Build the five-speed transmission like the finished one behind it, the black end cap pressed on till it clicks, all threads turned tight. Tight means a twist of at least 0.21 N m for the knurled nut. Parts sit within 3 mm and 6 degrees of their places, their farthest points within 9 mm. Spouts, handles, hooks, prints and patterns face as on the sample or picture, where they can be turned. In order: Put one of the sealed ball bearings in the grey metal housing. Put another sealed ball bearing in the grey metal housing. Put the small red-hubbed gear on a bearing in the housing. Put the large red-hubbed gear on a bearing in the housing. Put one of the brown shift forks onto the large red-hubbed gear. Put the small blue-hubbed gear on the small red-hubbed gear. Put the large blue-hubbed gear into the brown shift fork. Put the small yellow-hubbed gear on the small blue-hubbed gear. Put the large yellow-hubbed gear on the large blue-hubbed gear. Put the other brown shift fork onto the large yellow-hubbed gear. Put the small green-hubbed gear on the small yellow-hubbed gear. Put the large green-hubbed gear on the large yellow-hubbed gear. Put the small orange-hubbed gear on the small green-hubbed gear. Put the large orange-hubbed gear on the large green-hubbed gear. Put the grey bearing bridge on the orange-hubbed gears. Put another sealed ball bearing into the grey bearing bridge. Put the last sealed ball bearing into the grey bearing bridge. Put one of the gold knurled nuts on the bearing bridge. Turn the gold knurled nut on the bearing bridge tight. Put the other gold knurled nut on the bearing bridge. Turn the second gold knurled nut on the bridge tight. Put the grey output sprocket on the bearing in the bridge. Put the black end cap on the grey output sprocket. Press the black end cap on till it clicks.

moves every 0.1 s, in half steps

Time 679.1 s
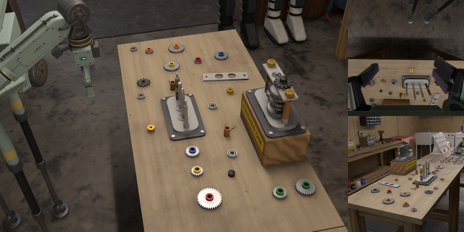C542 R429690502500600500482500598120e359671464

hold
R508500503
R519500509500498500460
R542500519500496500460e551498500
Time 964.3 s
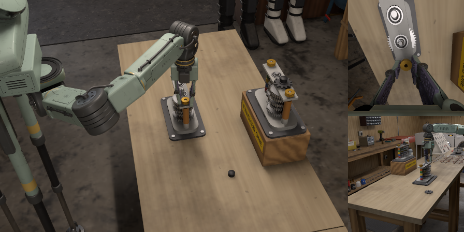C542 R501721517500600500599500486026e444671448

R500496500500566498500
hold
R500496500500504500500
hold
R500496500500500498510
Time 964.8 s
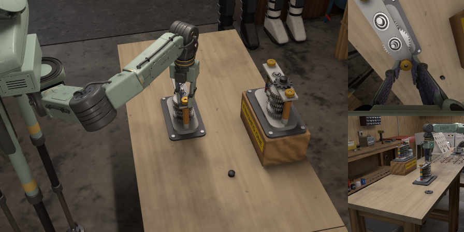C542 R501721517500600500594500466026e443668449

R500496500500500498508
hold
R500498500
R500502500500492502500
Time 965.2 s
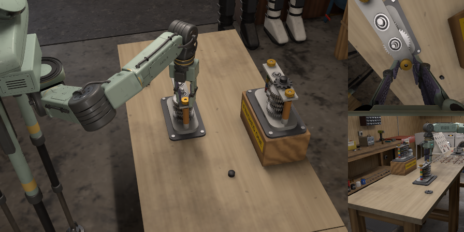C542 R501720517501600500594500466034e442668449

R500502500500454502500
R500500500500414500500e513532492
R500500500500392500500
R500500500500388500500e517540493
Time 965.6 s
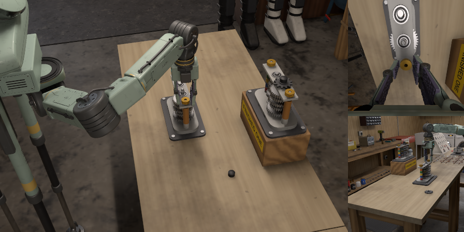C542 R501720517500600500599500516034e445674448

R500500500500386500500
R500500500500388500500e517538497
R500500500500386500500e508518499
R500502500498386500500e502502500
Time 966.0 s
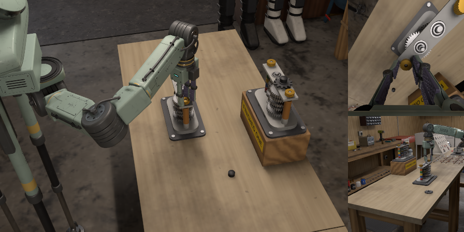C542 R501720517500600501555500584034e448681447

R500500500498386498500e502504500
R500500502500388500500e500500500
R500500500500390500500e502504500
R500500500500388500500e498496500
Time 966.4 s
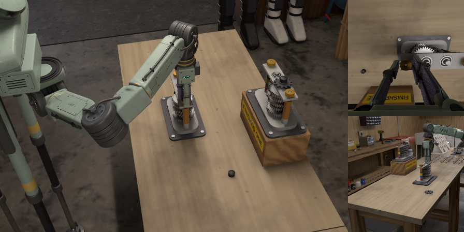C542 R501720517500600500477500597034e449682447

R500500500500386500500e500500500
R500500500500388500500e496490501
R500500500500386500500e500500500
R500498500500390500500e500500500
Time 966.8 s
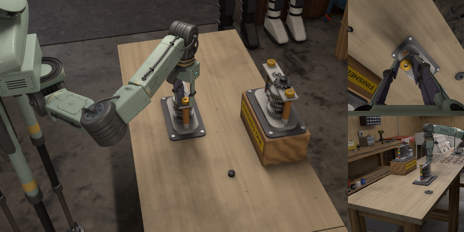C542 R501720517500600500413500549034e448681447

R500500500500388500500e502502500
R500500500500388498500e502504500
R500500500500388498500e498498500
R500500500500386500500e502504500
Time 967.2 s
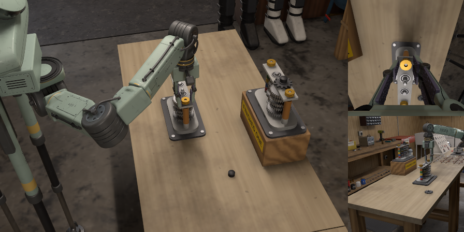C542 R501720517500600501405500470034e448681447

R500500500498386500500e500494502
R500500500500388500500e502502500
R500500500500386500500e496492499
R500500500500386500500e500502500
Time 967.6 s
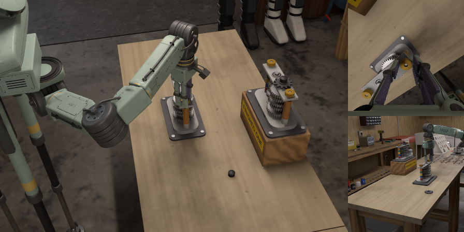C542 R501720517500600500457500410034e448681447

R500500500500386498500e498498500
R500500500500386500500e500500500
R500500500500388500500
R500500500500394500500e512528500
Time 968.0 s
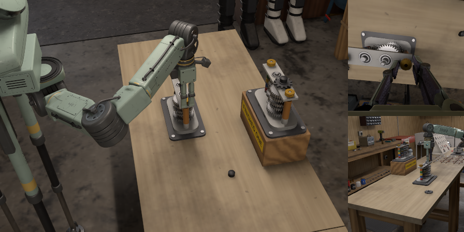C542 R501720517500600500537500407034e449682447

R500502500500434500500
R500500500500472500500
hold
R500500500500500500482
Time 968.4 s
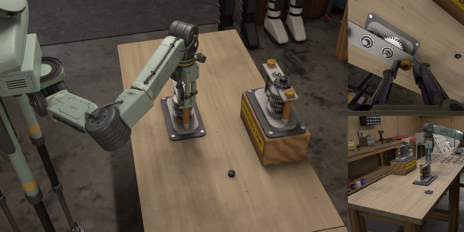C542 R501720517500600500563500422034e450685447

hold
hold
hold
hold
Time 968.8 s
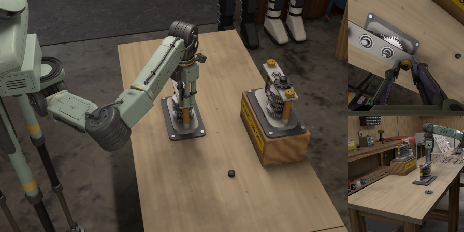C542 R501721517500600500563500422027e450685447

hold
R500500500500508500500
R500500500500546500500
R500500500500588500500e486468500
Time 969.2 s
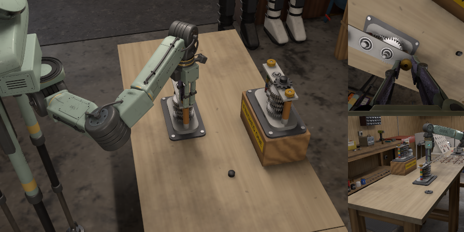C542 R501721517500600500553500415026e450684447

R500500500500610500500
R500500500500612500500e482460501
R500500500500610500500e481458503
R500498500500614500500
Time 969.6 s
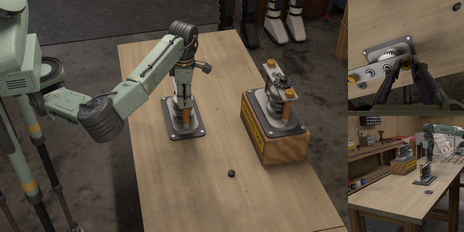C542 R501721517500600500476500403026e446676447

R500498500500614500500e491482503
R500498500500614500500
R500498500500614500500e500502500
R500498500500616500500
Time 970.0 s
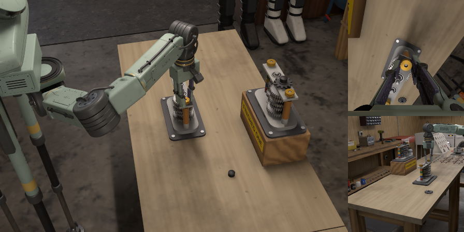C542 R502721517500600500412500452026e445673448

R500498500500614500500e502504498
R498498500500612500500
R500498500502610500500e502506498
R498498500500612500500
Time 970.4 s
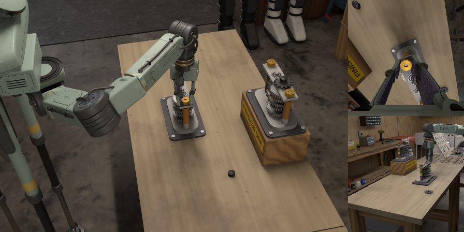C542 R502721517500600500405500532026e445673448

R500498500500612500500e502504500
R498498500500614500500
R500498500500616500500e502504498
R500498500500612500500
